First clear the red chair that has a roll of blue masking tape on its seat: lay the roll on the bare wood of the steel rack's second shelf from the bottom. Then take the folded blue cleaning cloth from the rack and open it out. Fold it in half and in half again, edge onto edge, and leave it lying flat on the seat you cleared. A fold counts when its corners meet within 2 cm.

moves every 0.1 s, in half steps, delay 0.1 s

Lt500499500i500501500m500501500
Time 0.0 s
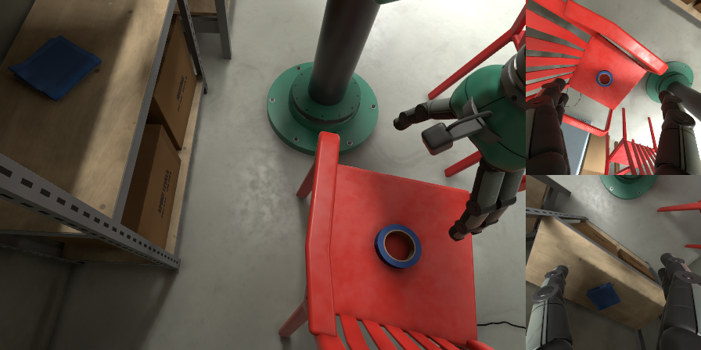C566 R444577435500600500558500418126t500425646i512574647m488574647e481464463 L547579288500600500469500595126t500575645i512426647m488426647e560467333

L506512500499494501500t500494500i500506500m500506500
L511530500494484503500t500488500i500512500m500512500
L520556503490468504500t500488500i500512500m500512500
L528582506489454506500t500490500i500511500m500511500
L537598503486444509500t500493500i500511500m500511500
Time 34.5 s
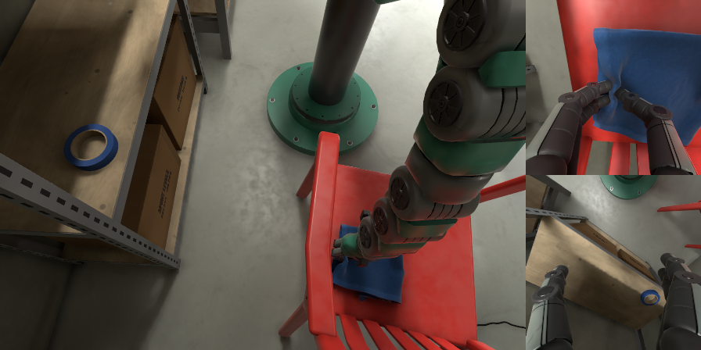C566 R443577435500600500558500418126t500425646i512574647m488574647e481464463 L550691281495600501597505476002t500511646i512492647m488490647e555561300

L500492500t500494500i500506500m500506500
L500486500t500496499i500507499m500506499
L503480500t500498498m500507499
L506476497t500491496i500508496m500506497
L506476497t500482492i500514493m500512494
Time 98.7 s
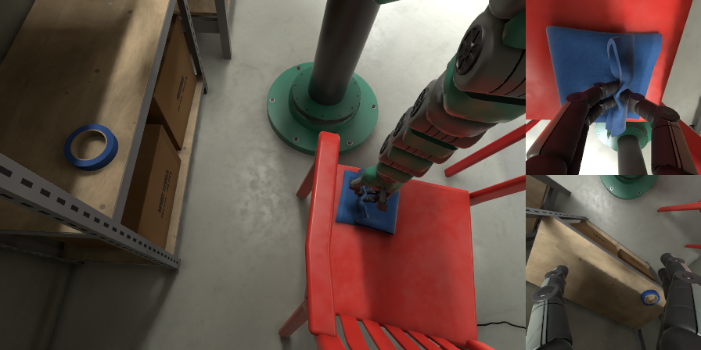C566 R443577435500600500558500418126t500425646i512574647m488574647e481464463 L566687319500600500403500525000t500518644i512500646m488500645e561554308

L497510503
hold
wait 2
L499500501t500480491i500516491m500513492
L496498501t500492497i500501498m500499499
L493496501t500517502i500470503m500474504
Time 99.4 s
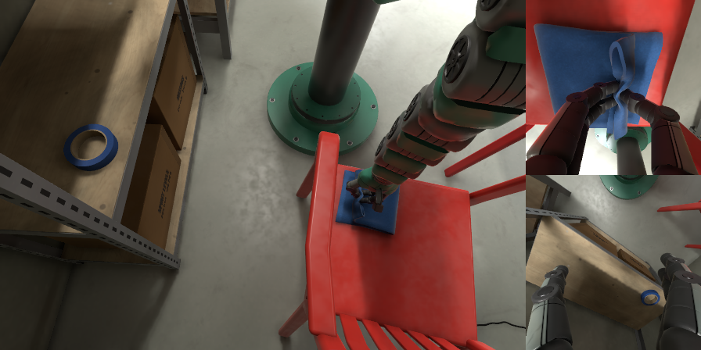C566 R443577435500600500558500418126t500425646i512574647m488574647e481464463 L565689320500600500403500525001t500518644i512500646m488500645e559557308

L492494503t500533502i500456502m500450502
L489494503t500537501i500452500m500453501
L482494504t500524499i500469498m500470498
L475490506t500510499i500484498m500486498
L472482506
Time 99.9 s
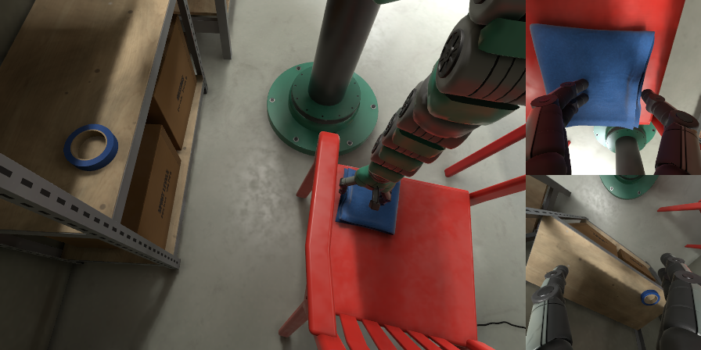C566 R443577435500600500558500418126t500425646i512574647m488574647e481464463 L562687321500600500403500525085t500553646i512451647m488451648e555555309

L483462503
L501438499
L531412491
L554398489500502500500
L564396487500514500500
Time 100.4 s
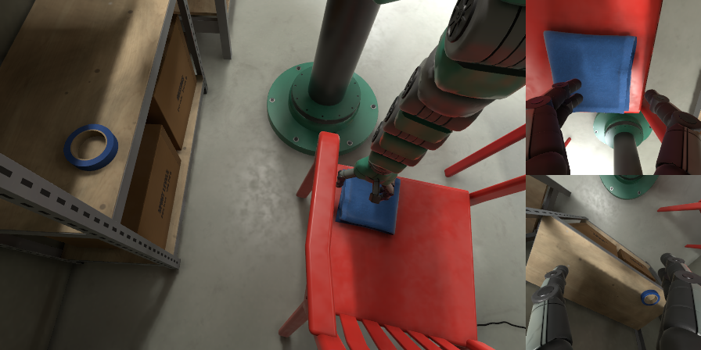C566 R443577435500600500558500418126t500425646i512574647m488574647e481464463 L561675320500600499403500525090t500554646i512447647m488447647e556543311

L557406489497528500500
L531438494493544499500
L506474503490556499500
L489494506492564497500e443500520
L484498504493564496500e431506521
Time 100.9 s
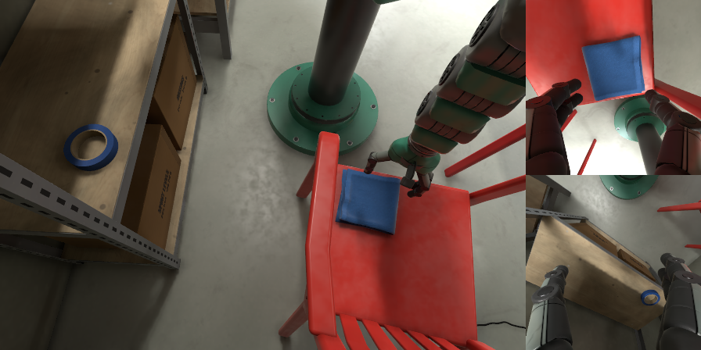C566 R443577435500600500558500418126t500425646i512574647m488574647e481464463 L571656319499600494414502552090t500554646i512447647m488447647e566524316

L482498504493564496500e436508521
L483498506494564500500e455506520
L484498507497564503500e479504513
L487498507501564507500e503502503
L486498506503564511500e531498491
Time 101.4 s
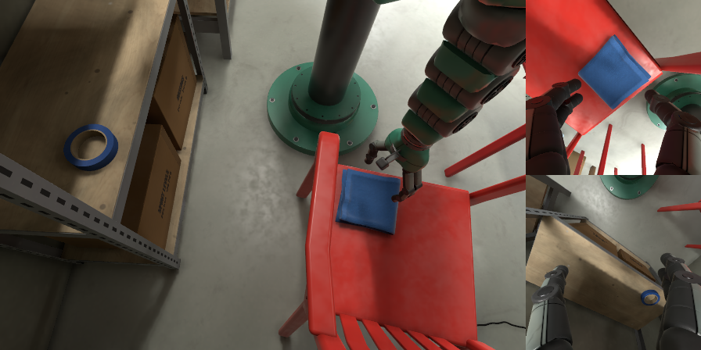C566 R443577435500600500558500418126t500425646i512574647m488574647e481464463 L567656320496599490456507590090t500554646i512447647m488447647e553526321

L486498506506564517500e552496481
L487498504506560520500e569498476
L487498501506556523500e569502476
L492498500504544521500
L496500501504530518500
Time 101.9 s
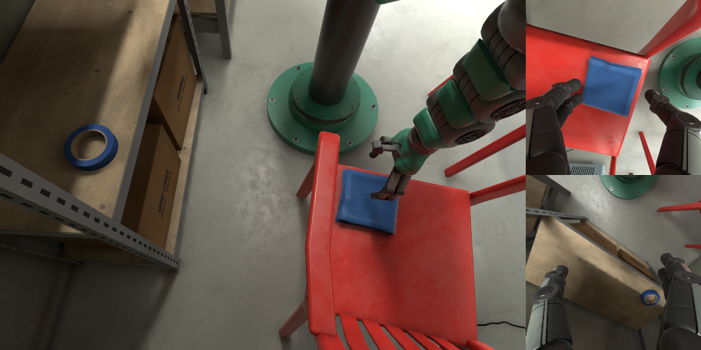C566 R443577435500600500558500418126t500425646i512574647m488574647e481464463 L562655321479598501508501600090t500554646i512447647m488447647e565525317

L496500501503516511500
L497498500500508506500
L499498499500504503500
hold
hold
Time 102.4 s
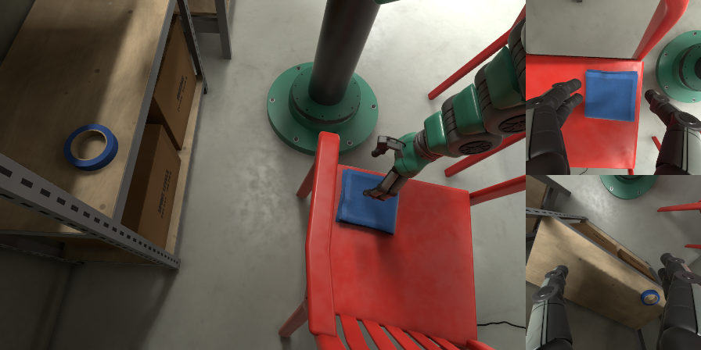C566 R443577435500600500558500418126t500425646i512574647m488574647e481464463 L561655321471595507524500597090t500554646i512447647m488447647e569526315

hold
L501512501496490496500
L501524507493480490500
L500536514493472484500
L500542517493468482500
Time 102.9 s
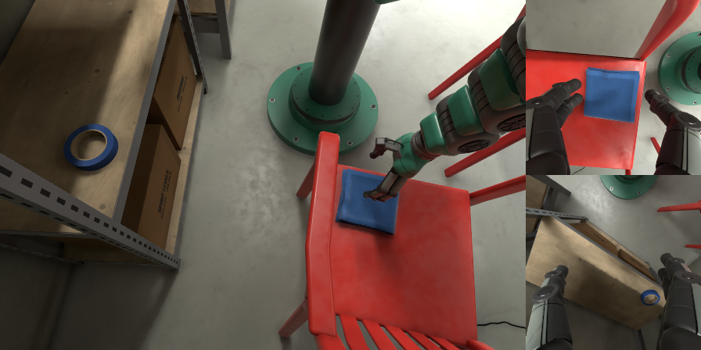C566 R443577435500600500558500418126t500425646i512574647m488574647e481464463 L562657322473596503518502598090t500554646i512447647m488447647e569528315

L503546517490464479500
L504554516487458476500e354576553
L504560516484454473500e347588563
L503562514486456475500e370590560
L504562513489462477500e401584548
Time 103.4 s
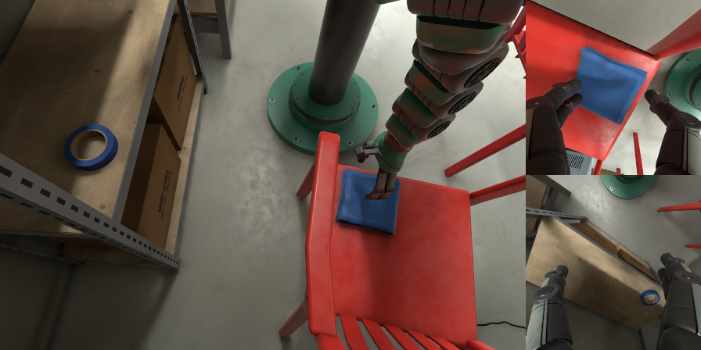C566 R443577435500600500558500418126t500425646i512574647m488574647e481464463 L562670325492599488486511598090t500554646i512447647m488447647e541544324

L500564508491476486500e441576531
L500560506e475566517
L503548503e494548509
L501532499500498500500
L499522499
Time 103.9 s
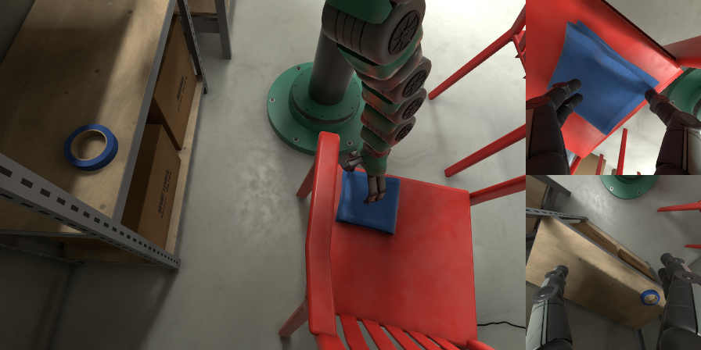C566 R443577435500600500558500418126t500425646i512574647m488574647e481464463 L563685327506598482470519593090t500554646i512447647m488447647e528562331

L497520500500500500500
hold
hold
L501492499
L501482499
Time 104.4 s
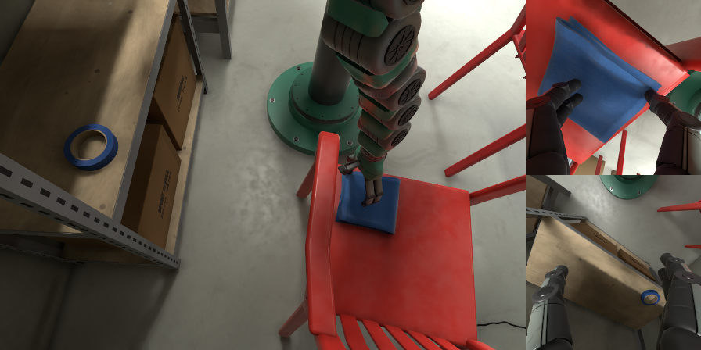C566 R443577435500600500558500418126t500425646i512574647m488574647e481464463 L563689327506598483469519593089t500554646i512447647m488447647e529565331

L500468500
L500458500
L500434497499504507500
L501410493499508518500e547412484
L500410489499516530500e590408471
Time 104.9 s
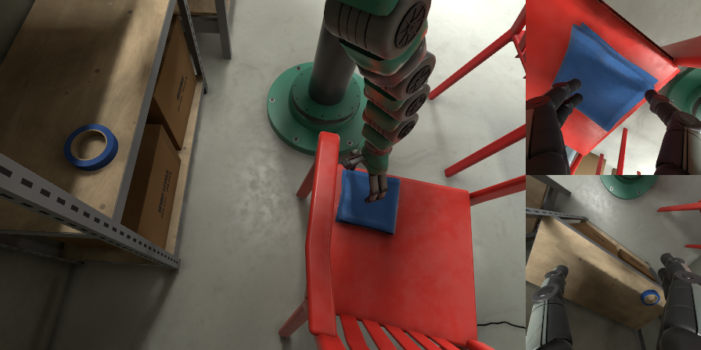C566 R443577435500600500558500418126t500425646i512574647m488574647e481464463 L563680327504598482470519593090t500554646i512447647m488447647e530557330

L496426482500526540500e630420460
L499436479504534544500e651432456
L497432475506538542500
L499430473509540537500
L497442477510534521500
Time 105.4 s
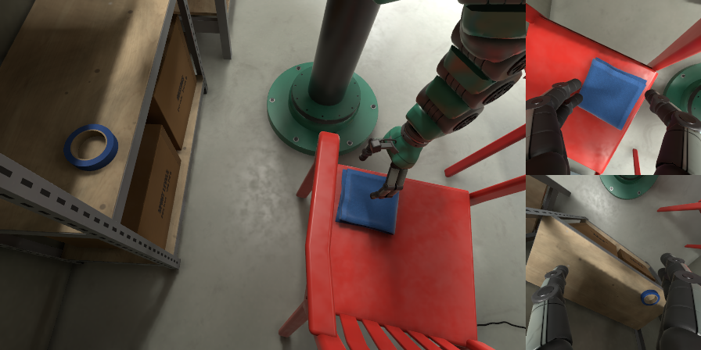C566 R443577435500600500558500418126t500425646i512574647m488574647e481464463 L562660323470595487487510599090t500554646i512447647m488447647e558536322

L501458484510524504500
L499478490507514496500
L501490496
L501498499501502499500
hold
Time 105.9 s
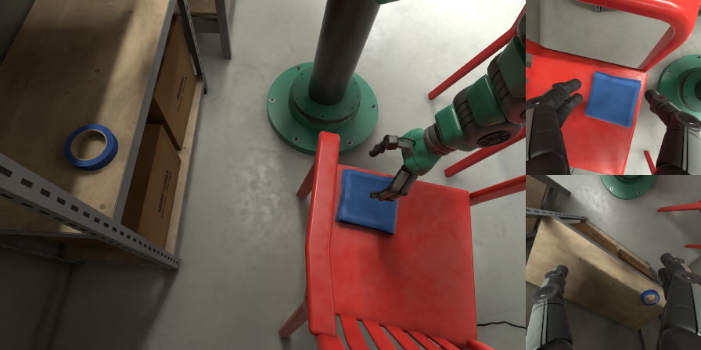C566 R444577435500600500558500418126t500425646i512574647m488574647e481464463 L561650319462593500506503600090t500554646i512447647m488447647e566526319

L500500500
hold
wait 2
L507516516497510500500
L513536535496520499500
L521560561491532494500e470570516
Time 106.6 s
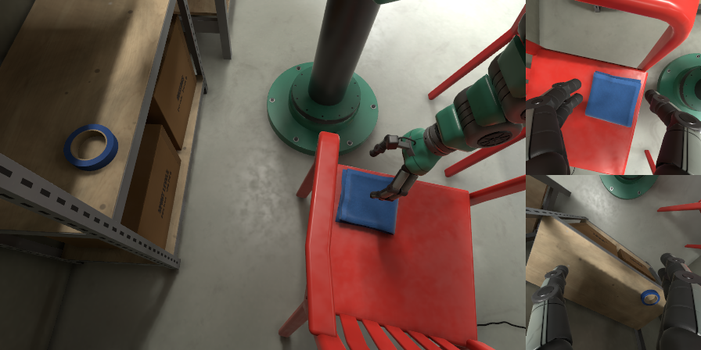C566 R443577435500600500558500418126t500425646i512574647m488574647e481464463 L561651320463593500508503600090t500554646i512447647m488447647e566527319

L526576579490542487500e442594530
L529588588490548476500e412602540
L527590586491548463500e390602546
L524584575498540456500
L517574557504530453500
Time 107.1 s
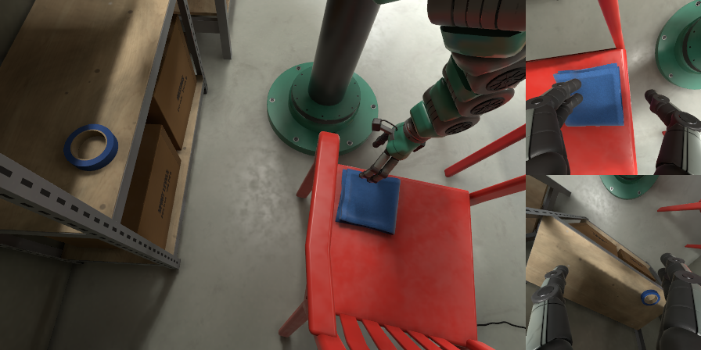C566 R443577435500600500558500418126t500425646i512574647m488574647e481464463 L569673341482598504547505588090t500554646i512447647m488447647e545554329

L506564528506518463500
L499556510506506475500
L499542501503500486500
L499530499
L499522499
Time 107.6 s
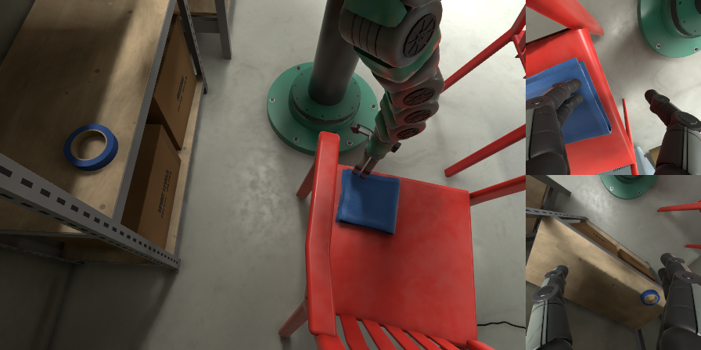C566 R443577435500600500558500418126t500425646i512574647m488574647e481464463 L571686347505599509555490583090t500554646i512447647m488447647e534564332

L500520500
hold
hold
Li500499500
hold
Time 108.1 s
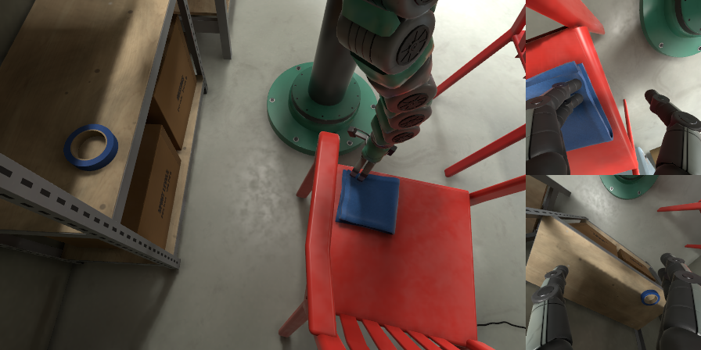C566 R443577435500600500558500418126t500425646i512574647m488574647e481464463 L571690347506600508555490583089t500554646i512448647m488448647e534567333

hold
Li500498500
hold
Lm500498500
Lm500498500
Lm500498499
hold
Li500497500
L500492500
L500480500
L500466500
L499454499m500500501
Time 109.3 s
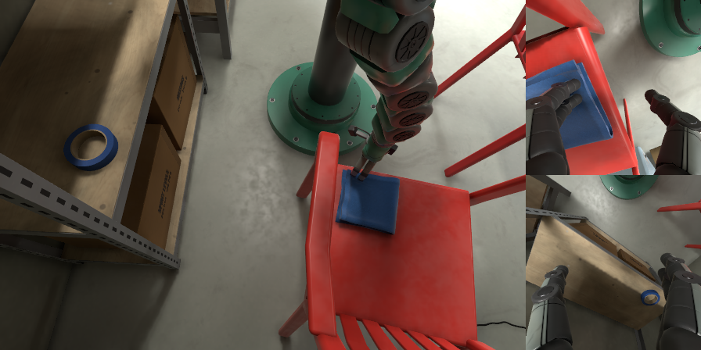C566 R443577435500600500558500418126t500425646i512574647m488574647e481464463 L571688347506600508555490583091t500554646i512446647m488446646e534565333

L496428490501496504500i500501500
L493406476501490510500
L484400451494480525500i500502500m500501500
L474406424487470541500
L470414411485466550500
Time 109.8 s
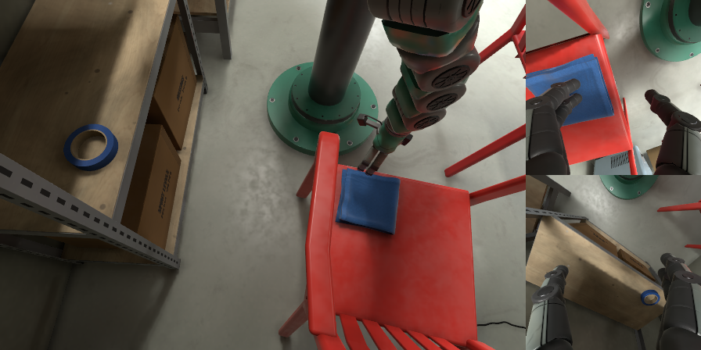C566 R443577435500600500558500418126t500425646i512574647m488574647e481464463 L569669342498600507550495586091t500554646i512446647m488446647e541545326

L470420411487468550500
L476438431499474535500e637434473
L486458452510482518500
L494478472513490507500
L499488482
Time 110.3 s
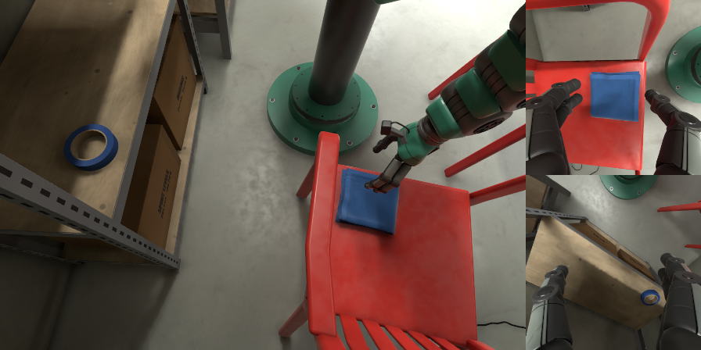C566 R443577435500600500558500418126t500425646i512574647m488574647e481464463 L562651323466594499525510596090t500554646i512447647m488447647e578523317

L501496493501498501500
hold
hold
L500512503500490494500
L500524508500478492500
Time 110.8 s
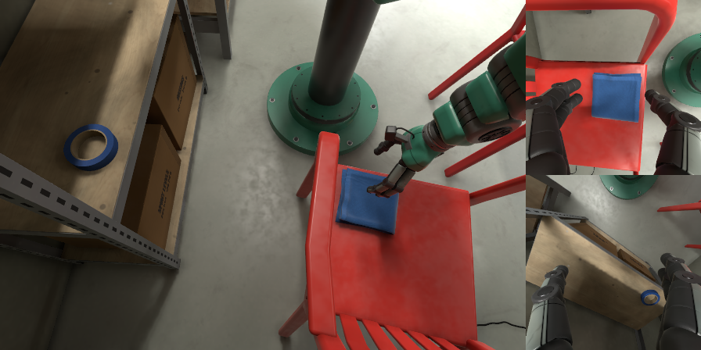C566 R443577435500600500558500418126t500425646i512574647m488574647e481464463 L562650321465594500523509597090t500554646i512447647m488447647e579522316

L500538514500466486500
L503544514499460482500
L504552516497454477500
L507560518497448475500
L507566521496442473500
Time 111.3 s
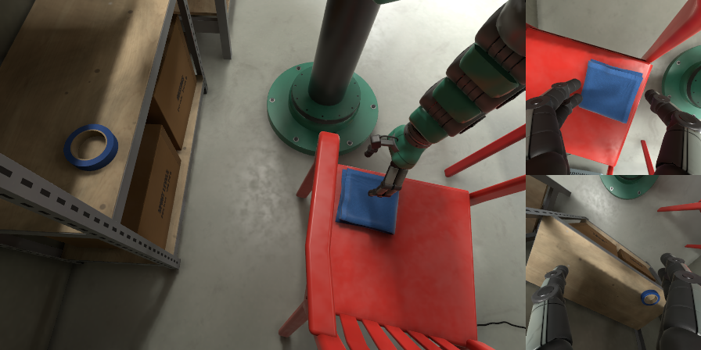C566 R443577435500600500558500418126t500425646i512574647m488574647e481464463 L562660324478597491496508600090t500554646i512447647m488447647e565531318

L506568520496440473500
L506566517497446475500
L506564514499456479500e414576519
L503560508497472486500
L501556504499486493500
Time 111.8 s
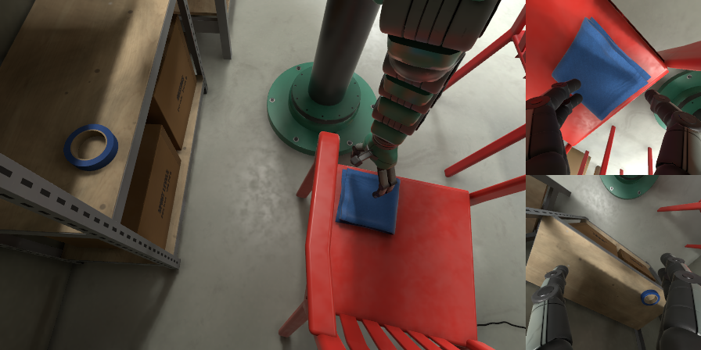C566 R443577435500600500558500418126t500425646i512574647m488574647e481464463 L565677329505599485454515587090t500554646i512447647m488447647e539551323

L500548503
L500534500
L499524501
L500520500
L500516500
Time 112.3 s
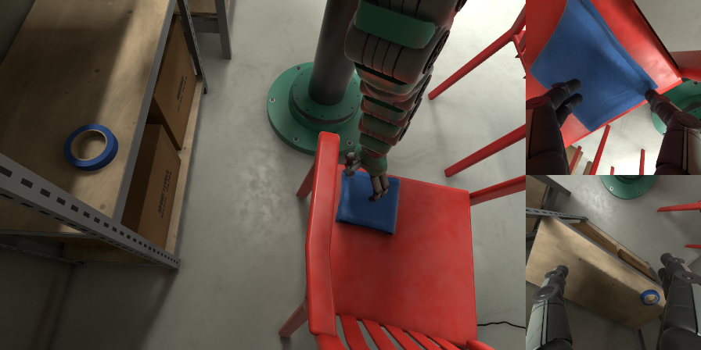C566 R443577435500600500558500418126t500425646i512574647m488574647e481464463 L565688329509598485449517584090t500554646i512447647m488447647e535564324

hold
hold
hold
hold
hold
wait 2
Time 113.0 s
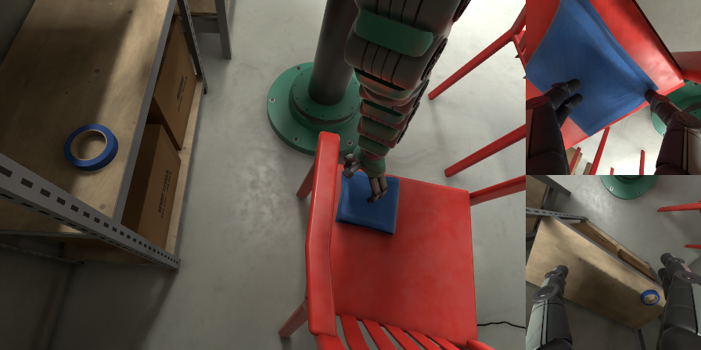C566 R443577435500600500558500418126t500425646i512574647m488574647e481464463 L565690329509599486449517584090t500554645i512447647m488447647e535564323

hold
hold
Lt500501499
hold
hold
Lt500501500
hold
Lt500501501
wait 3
L501490499
L501480499
L500466500
L500454500
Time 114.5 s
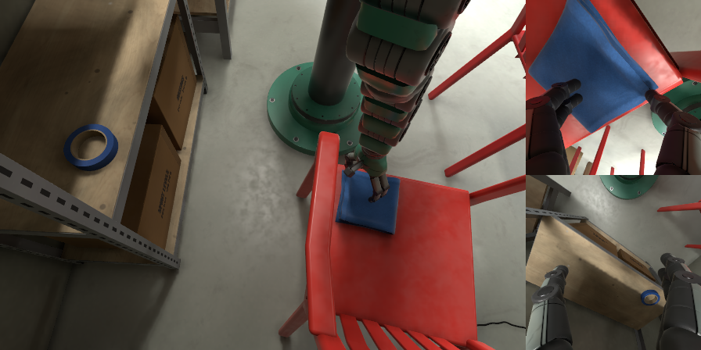C566 R443577435500600500558500418126t500425646i512574647m488574647e481464463 L565686329509599485449517584091t500555646i512447647m488447647e535561323

L499430496500504503500t500499500
L496406487501510507500e531396497
L490396470507522513500
L484400453513536516500
L486416449514538514500
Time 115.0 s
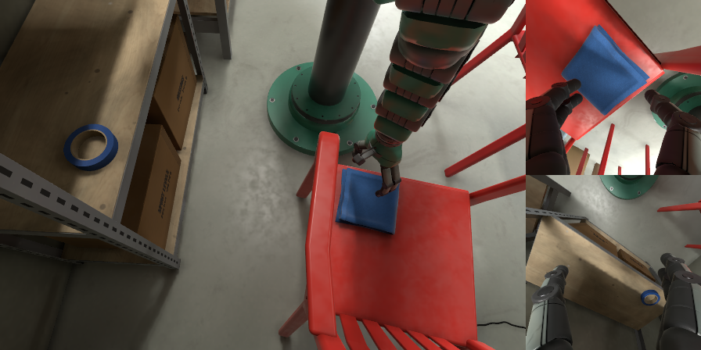C566 R443577435500600500558500418126t500425646i512574647m488574647e481464463 L563666326502599488457512590090t500554646i512447647m488447647e542541322

L489432455513532513500
L493444462513526513500
L494452466509522517500
L499464476503518523500
L500476486500512523500
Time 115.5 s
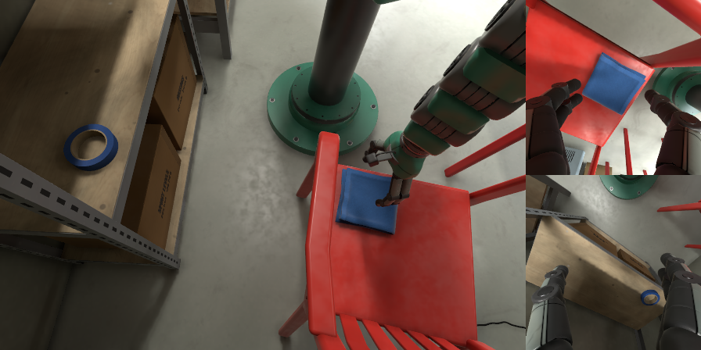C566 R443577435500600500558500418126t500425646i512574647m488574647e481464463 L560650315484599498482499598090t500554646i512447647m488447647e579518316

L500484489499508518500
L500492494
hold
hold
L499500499499500501500
hold
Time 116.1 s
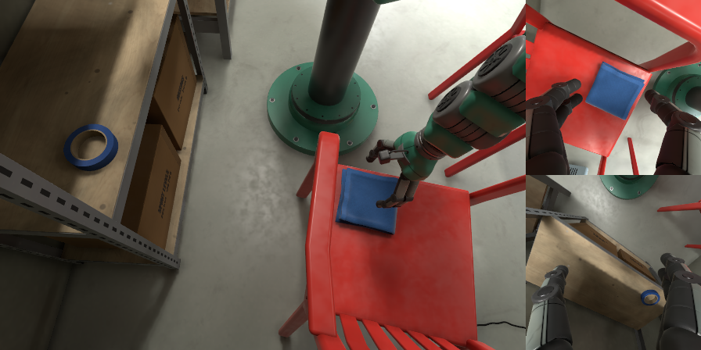C566 R443577435500600500558500418126t500425646i512574647m488574647e481464463 L560648314477597498486498599090t500554646i512447647m488447647e592519318

hold
hold
hold
hold
hold
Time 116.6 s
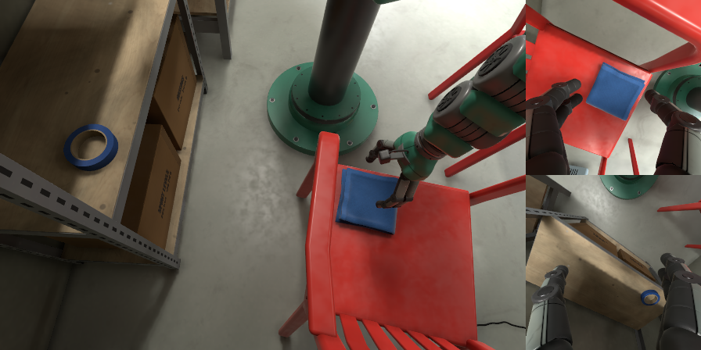C566 R443577435500600500558500418126t500425646i512574647m488574647e481464463 L560648314476597498486499599090t500554646i512447647m488447647e592519318

hold
hold
hold
hold
hold
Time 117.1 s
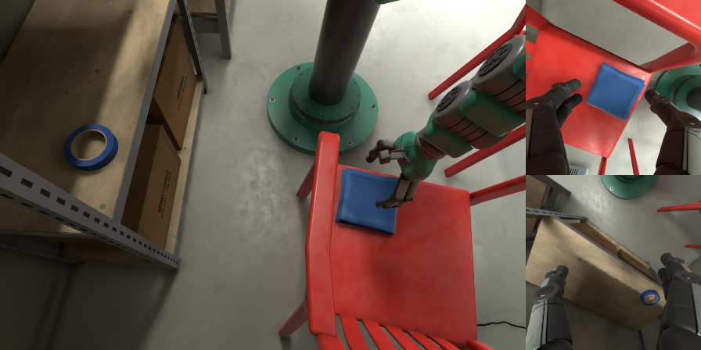C566 R443577435500600500558500418126t500425646i512574647m488574647e481464463 L560648314476597498486499599090t500554646i512447647m488447647e592519318

done
